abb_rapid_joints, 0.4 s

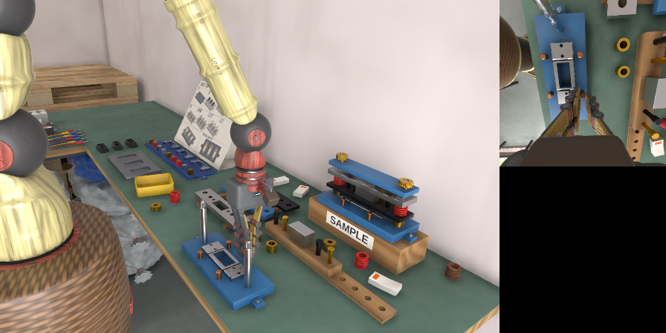R joints 1 6 40 108 0 25 -108, 466 -10 68, 0 0 -100, 96 28 0, 10. Torso joints 304. Base. Camera 248 -696 570, 28 88 -38, 96 -29 2
MoveAbsJ [1.4,6.4,39.6,108.4,-0.2,25.1,-107.7], vmax, fine, tool0;
g_MoveTo 10.2;
Set_torso [303.6];
Set_base [0.0,0.0,0.0];

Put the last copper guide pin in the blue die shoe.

MoveAbsJ [1.6,6.5,39.6,108.4,-0.2,25.1,-107.9], vmax, fine, tool0;
g_MoveTo 0.1;
Set_base [0.1,0.0,0.0];
